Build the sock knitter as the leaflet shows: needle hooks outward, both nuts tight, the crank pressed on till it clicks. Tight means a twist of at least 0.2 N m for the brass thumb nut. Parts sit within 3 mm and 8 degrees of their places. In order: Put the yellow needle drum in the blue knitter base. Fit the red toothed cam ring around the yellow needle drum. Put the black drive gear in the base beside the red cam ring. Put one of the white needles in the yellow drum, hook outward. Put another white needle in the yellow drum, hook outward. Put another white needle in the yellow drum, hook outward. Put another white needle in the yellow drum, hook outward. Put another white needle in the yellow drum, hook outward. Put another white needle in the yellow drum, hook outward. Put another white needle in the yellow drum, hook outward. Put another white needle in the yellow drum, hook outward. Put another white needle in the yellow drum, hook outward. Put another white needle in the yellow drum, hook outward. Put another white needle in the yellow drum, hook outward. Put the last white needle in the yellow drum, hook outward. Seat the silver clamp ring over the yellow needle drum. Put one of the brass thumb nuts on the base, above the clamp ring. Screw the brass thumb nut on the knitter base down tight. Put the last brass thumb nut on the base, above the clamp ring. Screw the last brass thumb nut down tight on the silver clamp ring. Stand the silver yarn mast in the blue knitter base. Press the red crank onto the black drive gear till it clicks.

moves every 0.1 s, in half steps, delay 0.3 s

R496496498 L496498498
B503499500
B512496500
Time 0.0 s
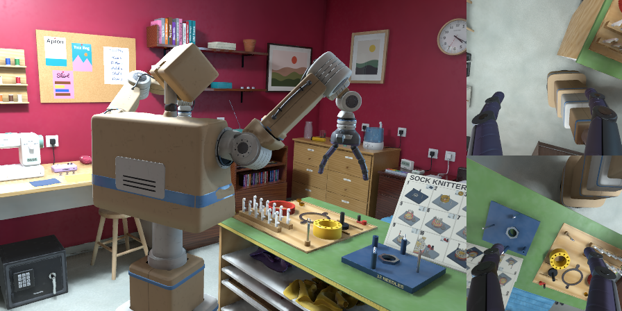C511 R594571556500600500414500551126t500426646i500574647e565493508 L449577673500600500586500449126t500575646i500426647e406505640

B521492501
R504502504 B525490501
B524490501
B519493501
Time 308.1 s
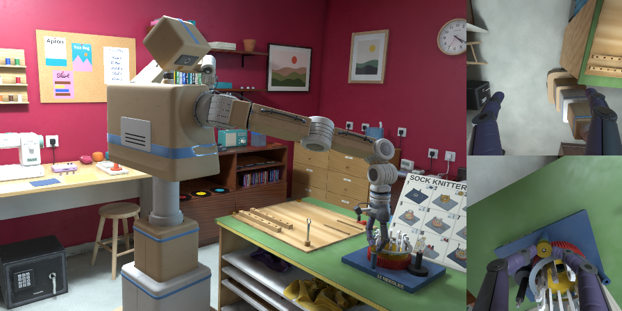C511 R619625535501600500492500600019t500482645i500517645e566538541 L471554719500600500571500430126t500575646i500426647e422481697

hold
Rt500519491i500473487
Rt500507498i500490497
Rt500499500i500501500
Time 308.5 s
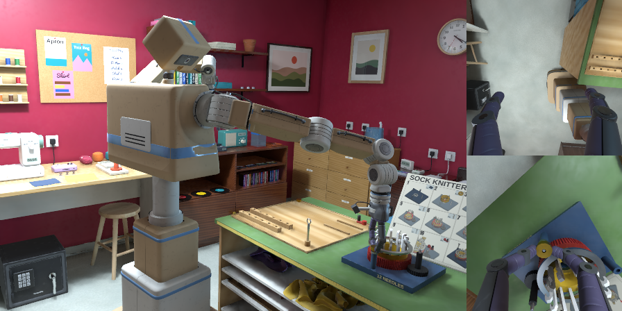C511 R619625535500600500502500600019t500482645i500517646e566538542 L472554719500600500571500430126t500575646i500426647e422481697

Rt500497500i500503500
Rt500495500i500504500
Rt500486500i500514500
Rt500487500
R494494501t500492500i500510500
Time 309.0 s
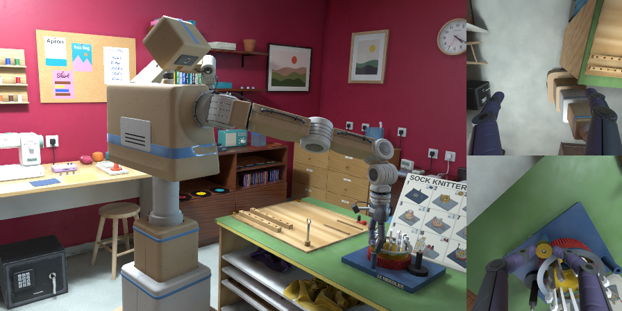C511 R619625535500600500503500600024t500479646i500520646e566538542 L472554719500600500571500430126t500575646i500426647e422481697

hold
hold
hold
hold
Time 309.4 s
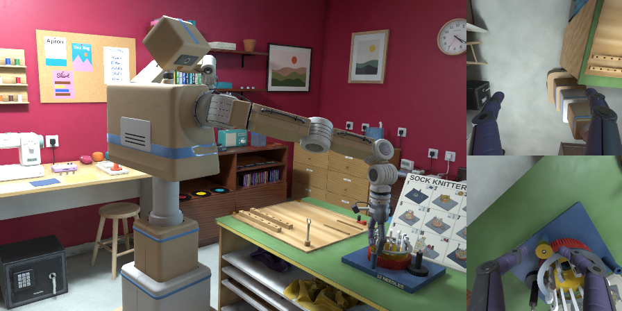C511 R619625535500600500503500600049t500467646i500532646e566538542 L472554719500600500571500430126t500575646i500426647e422481697

R493492499
R492468502500498500500e503472474
R487446509500492500500e504452445
R474448537500466500500e498456436
R461464570499438498500e498466452
R451484595500420500500e499476489
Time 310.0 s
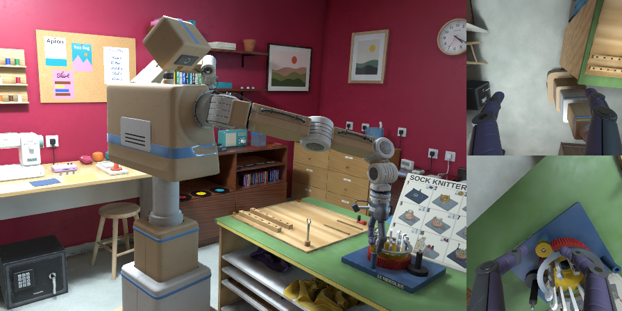C511 R619621536500600500502500600049t500467646i500533646e567532535 L472554719500600500571500430126t500575646i500426647e422481697

R443500611501408502500
R442510613501404502500
R444510612501402502500
R441508616501400502500
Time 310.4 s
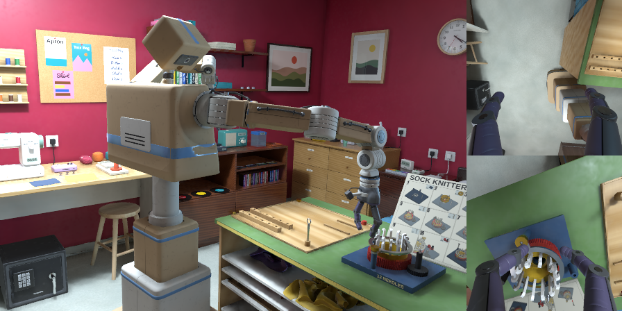C511 R611616552501600499454501589049t500467646i500533646e567527529 L471554719500600500571500430126t500575646i500426647e422481697

R444508612500402500500
R443508615500402500500
R445508614500404500500
R444508612500404500500e487494600
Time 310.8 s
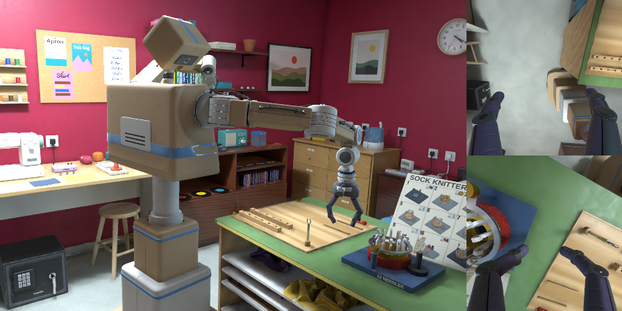C511 R601618574500600500410501543049t500467646i500533646e568527537 L472554719500600500571500430126t500575646i500426647e422481697

R443510611500402500500
R448510606500408500500
R454516592500420500500
R467524565502442499500
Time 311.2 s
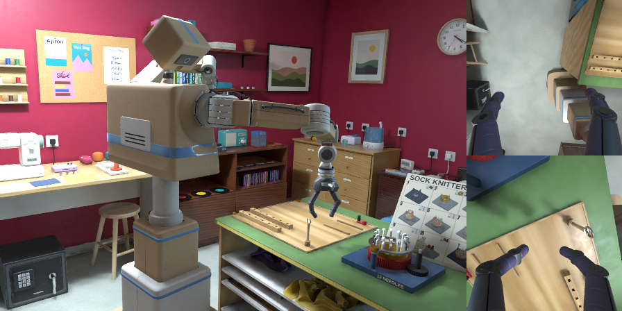C511 R588622602501600499408500461049t500467646i500533646e565526562 L472554719500600500571500430126t500575646i500426647e422481697

R483532533502470499500
R494524510502488499500
R497510499
hold
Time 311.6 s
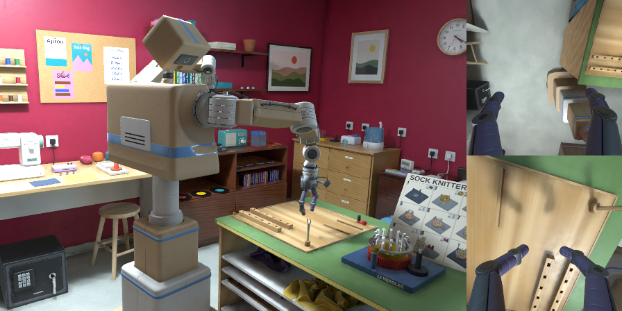C511 R580627620500600500440500420049t500467646i500533646e559530578 L471554719500600500571500430126t500575646i500426647e422481697

hold
hold
hold
hold
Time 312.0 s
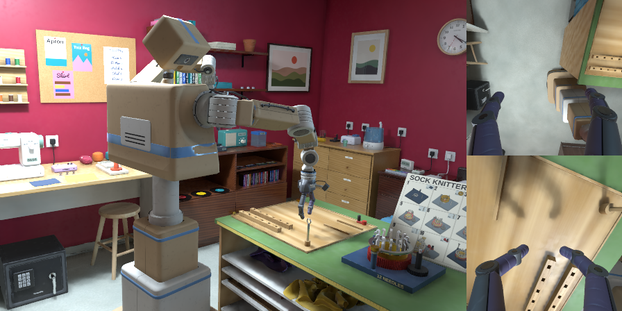C511 R579629621501600500442500418049t500467646i500533646e559531578 L471554719500600500571500430126t500575646i500426647e422481697

R500496496
hold
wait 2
B500503500
R496498497 B501512499
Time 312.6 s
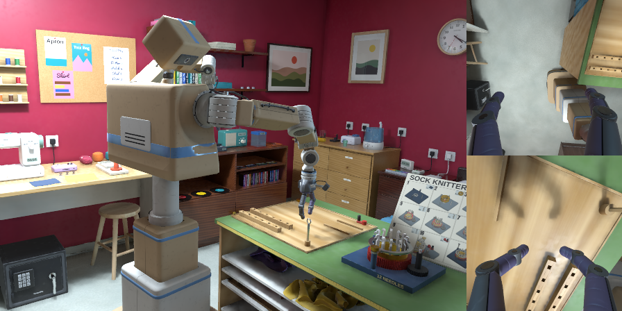C511 R580629621501600500442501418049t500467646i500533646e559531578 L471554719500600500571500430126t500575646i500426647e422481697

B503522497
B505532496
B505541496
B506548495
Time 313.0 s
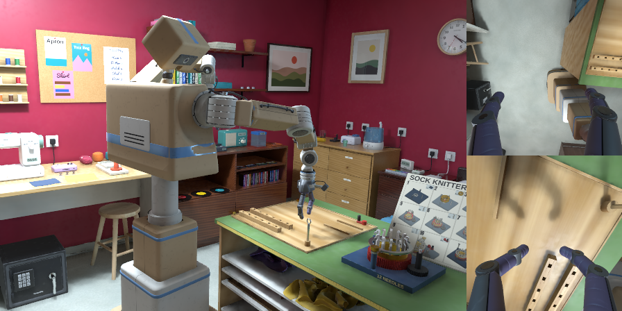C511 R577630623500600500442501419049t500467646i500533646e556531581 L469554722499600500571501429126t500575646i500426647e419481701

B508556494
B508562494
B508565494
B509567493
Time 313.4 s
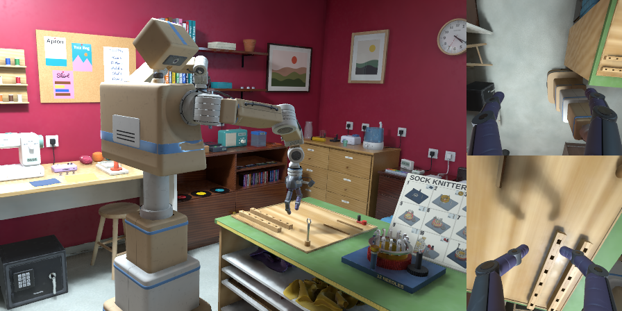C511 R565630638501600500441501420049t500467646i500533646e543531596 L458554739500600500570500428126t500575646i500426647e408481718

B509566493
B508564494
B508561494
B507554494
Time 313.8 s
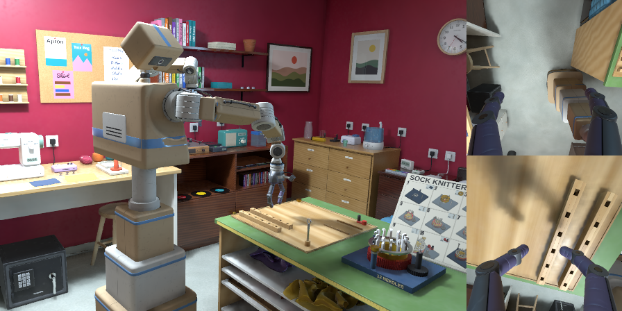C511 R548629659501600500439501421049t500467646i500533646e525531617 L443554762500600500568500427126t500575646i500426647e393481741

B506547495
B505540496
B504531497
B502519498
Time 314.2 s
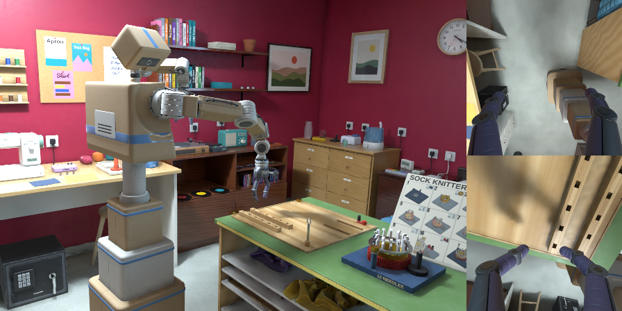C511 R534629677501600500438501422049t500467646i500533646e511531635 L431554781500600500567500426126t500575646i500426647e381481761

B501509499
B502503499
B505501498
B510501497
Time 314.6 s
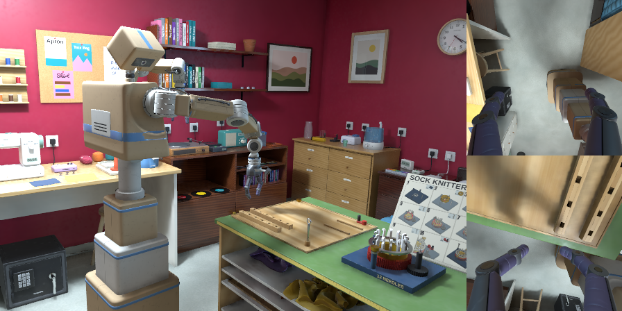C511 R529629683501600500437501422049t500467646i500533646e505531641 L427554789500600500566500425126t500575646i500426647e376481769

B514502496
B518503494
B522504492
B526505491
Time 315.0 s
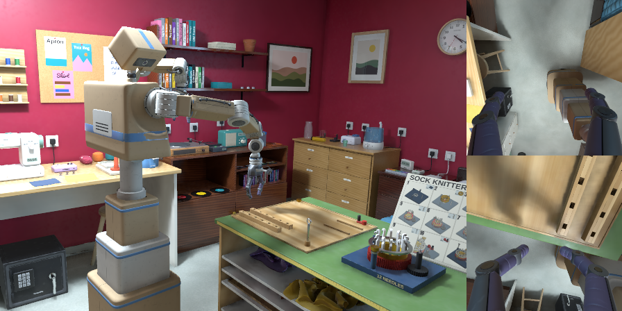C511 R532629685501600500436501423049t500467646i500533646e507531644 L431554791500600500566500425126t500575646i500426647e380481773

B529506490
B532506489
B535507489
B537507488
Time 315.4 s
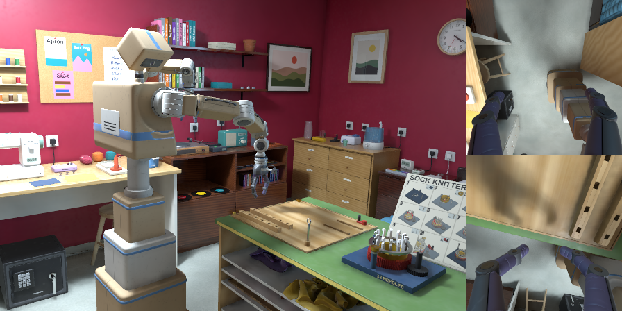C511 R539630690501600500434501425049t500467646i500533646e514531650 L441554799500600500564500423126t500575646i500426647e390481782

B539507487
B540508486
B541508486
B542508486
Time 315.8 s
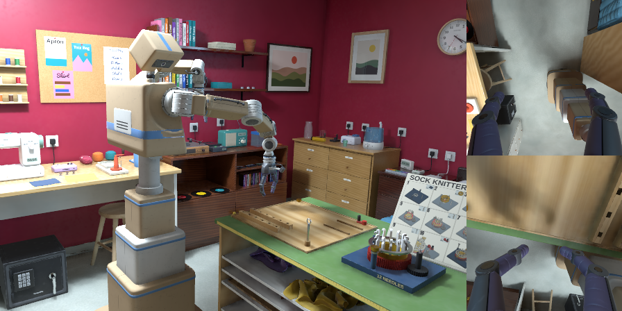C511 R550629698501600500432501427049t500467646i500533646e524531658 L456554810500600500561500421126t500575646i500426647e404481794

B541508486
B541508486
B540507487
B538507488
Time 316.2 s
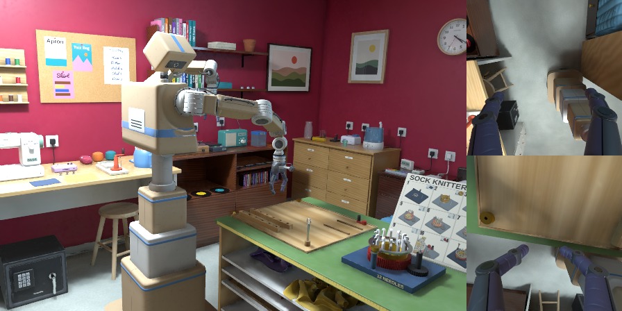C511 R563629705501600500428501430049t500467646i500533646e535531667 L474554821500600500557500418126t500575646i500426647e421481809

B537507488
B534507489
B531506490
B528505490
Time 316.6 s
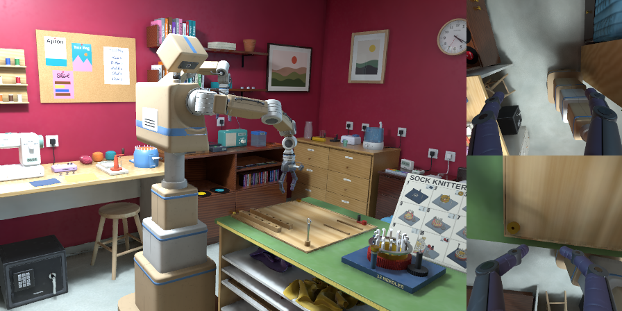C511 R576630712501600500426501433049t500467646i500533646e546531675 L491554832500600500554500416126t500575646i500426647e438481821

B524505491
B521505493
B517503495
B513502496
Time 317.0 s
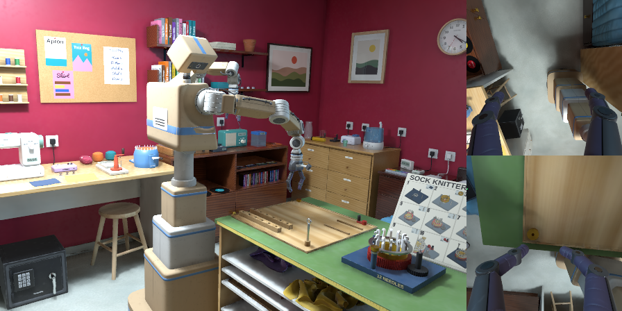C511 R585630717501600500424501435049t500467646i500533646e554531680 L504554838500600500552500414126t500575646i500426647e450481829

B508502497
hold
hold
hold
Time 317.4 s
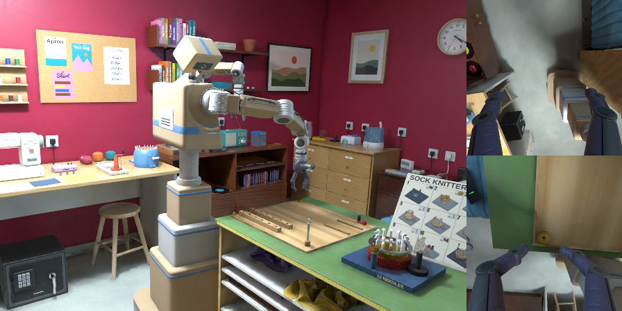C511 R589630719501600500423500436049t500467646i500533646e558531682 L510554842500600500550500414126t500575646i500426647e456481833

hold
hold
hold
hold
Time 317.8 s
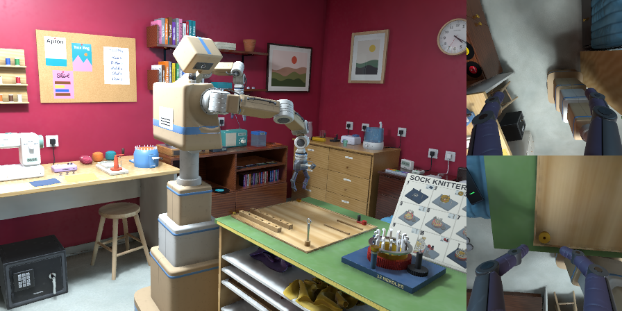C511 R589629719501600500423501436049t500467646i500533646e558531683 L510554842500600500550500414126t500575646i500426647e456481833

hold
R496514498
R497534497
R497546497
R497548497500502500500
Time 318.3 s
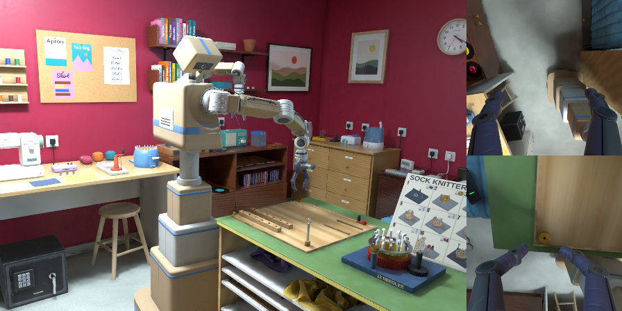C511 R589630719501600500423501436049t500467646i500533646e558531683 L510554842500600500550500414126t500575646i500426647e456481833

R496540498
R496532498
R496516498
hold
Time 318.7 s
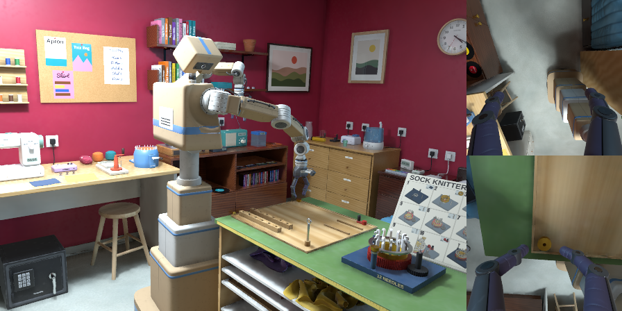C511 R589640719500600500422500437049t500467646i500533646e554540688 L510554842500600500550500414126t500575646i500426647e456481833

hold
R497496497t500504500i500496500
hold
Rt500504500
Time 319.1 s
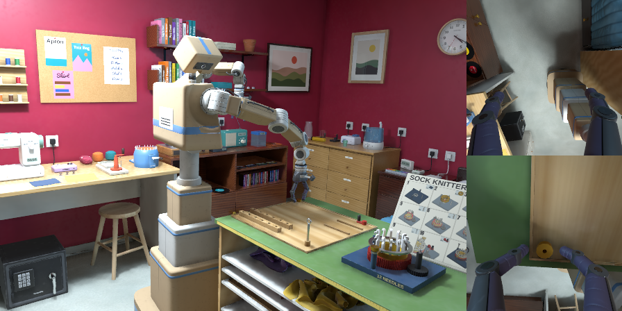C511 R589644719500600500422500437049t500467646i500533646e553542689 L510554842500600500550500414126t500575646i500426647e456481833

Rt500504500i500496500
Rt500504500i500496500
Rt500504500
Rt500504500i500496500
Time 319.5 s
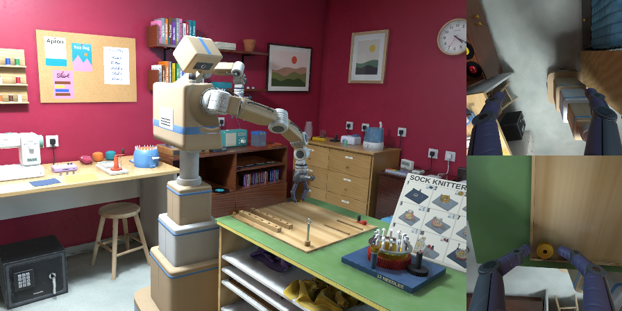C511 R589644719500600500422500437041t500471646i500529646e553542689 L510554842500600500550500414126t500575646i500426647e456481833

Rt500504500i500496500
Rt500504500
Rt500504500i500496500
Rt500499500i500496500
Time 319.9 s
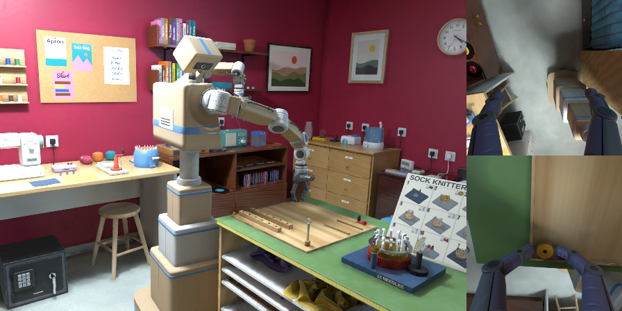C511 R589644719500600500422500437031t500476646i500524646e553542689 L510554842500600500550500414126t500575646i500426647e456481833

hold
Ri500496501
Ri500496500
Ri500496500
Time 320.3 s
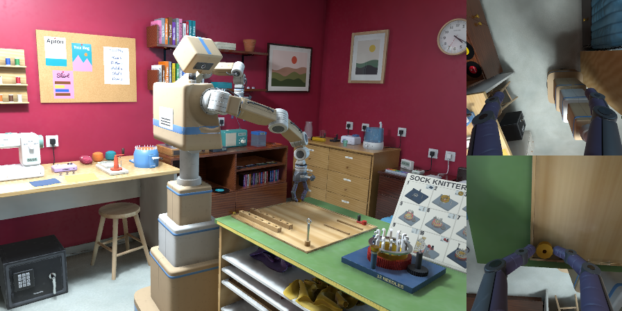C511 R589644719500600500422500437027t500477646i500520646e553542689 L510554842500600500550500414126t500575646i500426647e456481833

Ri500495500
Rt500503499i500495498
Rt500510497i500487495
Rt500516494i500479490
Rt500517494i500478490
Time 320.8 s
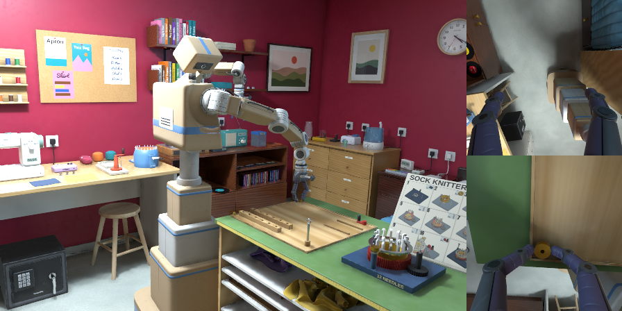C511 R589644719500600500422500437025t500476646i500517647e553542689 L510554842500600500550500414126t500575646i500426647e456481833

hold
hold
R495496497i500480491
R493492495
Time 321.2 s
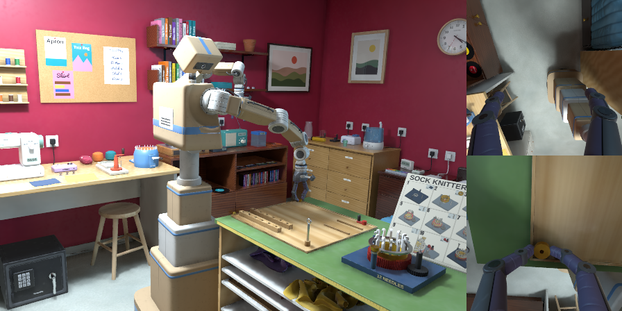C511 R589644719500600500422500437020t500478645i500514645e553542689 L510554842500600500550500414126t500575646i500426647e456481833

R495472488500504500500
R500452473500510500500
R504452438500524500500
R508458403501540502500
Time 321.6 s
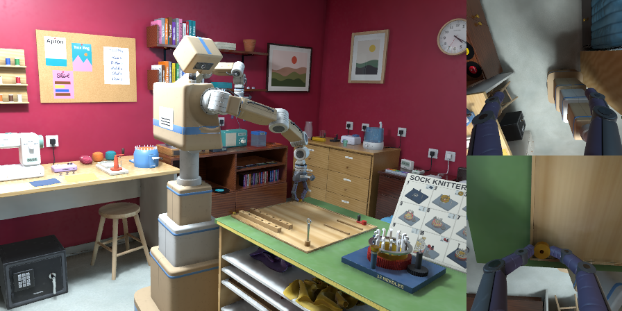C511 R589642718501600500422500438020t500478645i500514645e555540687 L510554842500600500550500414126t500575646i500426647e456481833

R509462386501548502500
R509462380501550502500
R509462383498550501500
R510464384498550501500
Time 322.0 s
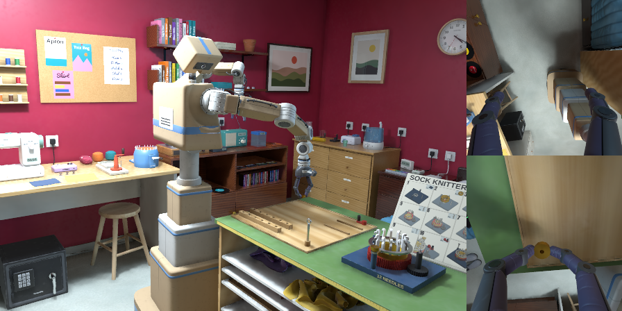C511 R591633700501600500408501460020t500478645i500514645e559533666 L510554842500600500550500414126t500575646i500426647e456481833

R512464386500550500500
R509464386501548502500
R509464386500548503500
R510462387498548501500
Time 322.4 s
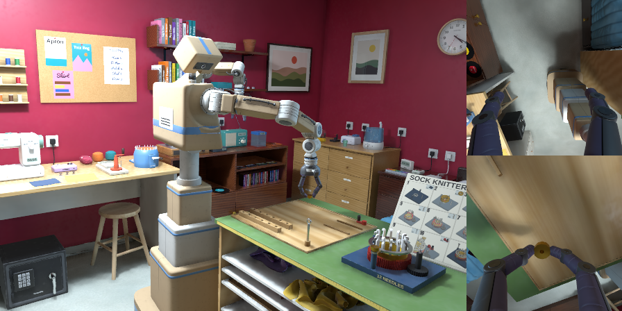C511 R594625674501600500400501498020t500478645i500514645e557529644 L510554842500600500550500414126t500575646i500426647e456481833

R509462386497550500500
R510462384499550498500
R512462386500550500500
R509464389500548500500
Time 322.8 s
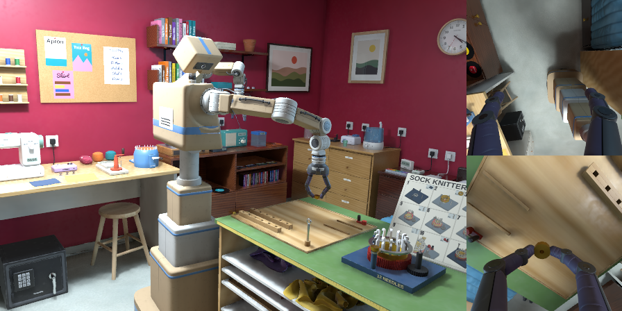C511 R597618649500600500406500534020t500478645i500514645e551526631 L510554841500600500550500414126t500575646i500426647e456481833

R508468400497542500500
R507470411497538500500
R504478435498530501500e523498538
R502482453500522500500e523504541
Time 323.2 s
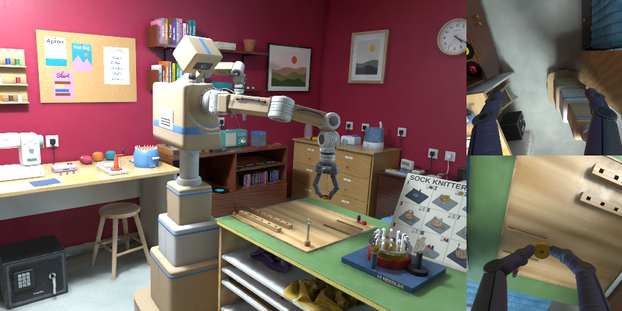C511 R600611624500600501424500565020t500478645i500514645e549524627 L510554841500600500550500414126t500575646i500426647e456481833

R501486477497510497500e515510527
Re506508513
hold
hold
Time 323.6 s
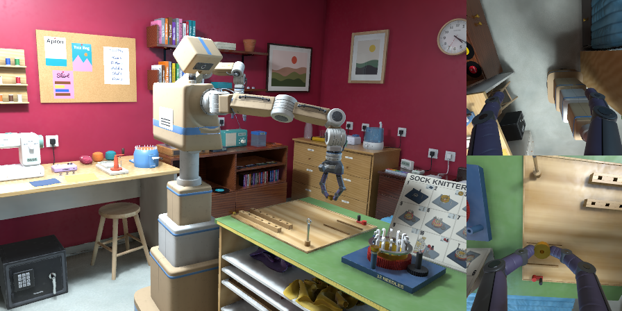C511 R601608613500600501437500577020t500478645i500514645e552524633 L510554842500600500550500414126t500575646i500426647e456481833

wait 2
B498500502
B492498508
B484496516
B476494524
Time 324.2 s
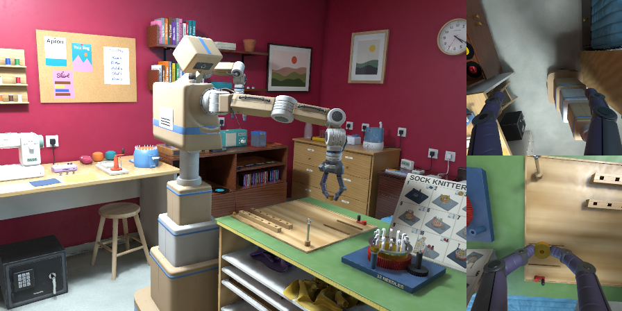C511 R601608613500600500436500577020t500478645i500514645e552525633 L510554842500600500550500414126t500575646i500426647e456481833

R489494499 B468492531
B460490539
B453487546
B447485552
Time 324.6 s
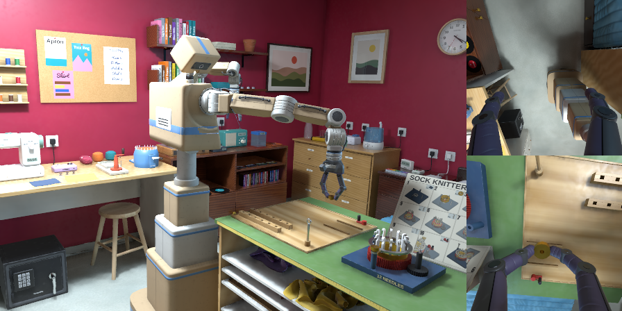C511 R602608616500600500432500573020t500478645i500514645e550524632 L497554839500600500555500417126t500575646i500426647e440481826

B443485556
B439483560
B436482562
B434481565
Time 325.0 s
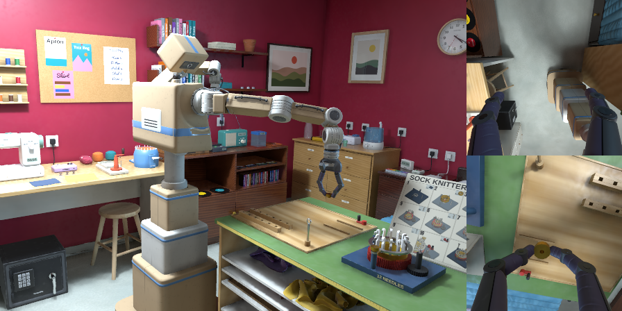C511 R600608624500600500422500563020t500478645i500514645e548525633 L464554829500600500567500426126t500575646i500426647e409481807

B433481566
B433481566
B436482563
B437482562
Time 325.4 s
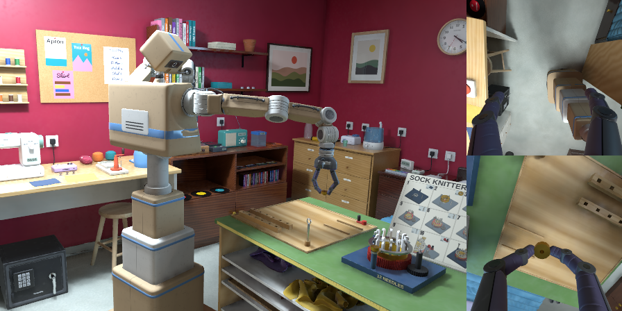C511 R597608633500600500411500546020t500478645i500514645e544525632 L424554808500600500580500440126t500575646i500426647e374481775

B443484556
Rt500517494i500481492 B447485552
B452487547
B460489540
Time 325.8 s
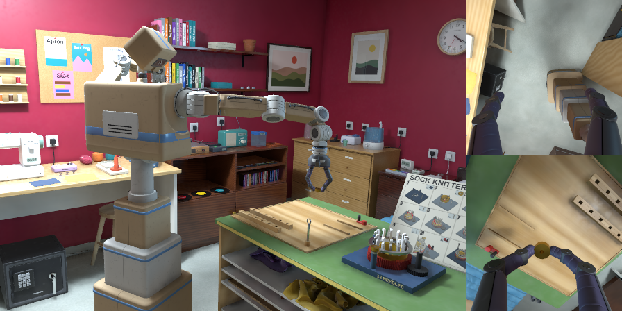C511 R592608641500600500404500529020t500478645i500514645e540525631 L390554780500600500590500456126t500575646i500426647e347481740

B466491534
Rt500515494i500479491 B474494525
B483496516
B491497509
